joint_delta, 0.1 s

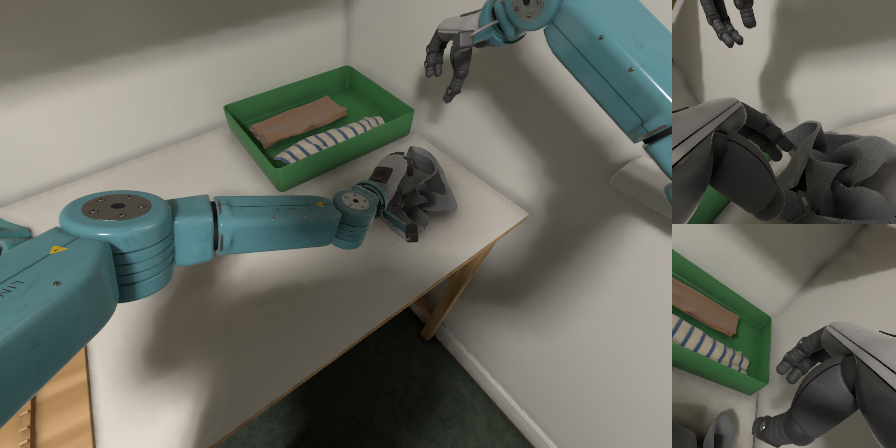R joints 85 28 -54 73 51 -68 21, 708 -182 233, 16 4 -99, 95 25 17, 52, tips 15 14 124, 21 80 125, 4 80 126. L joints 76 1 -100 67 -12 -40 113, 630 -137 55, 42 -43 -80, -82 20 -54, 48, tips 15 -15 124, 21 -79 125, 4 -78 126. Torso joints 253. Base. Head 0 52. Camera 166 0 520, 62 0 -78, 0 -100 0

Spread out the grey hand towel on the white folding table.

R501500500501500499500499t500500500i500500500m500500500 L501487491469491526516499t500500500i500501500m500501500 T499 B500500500
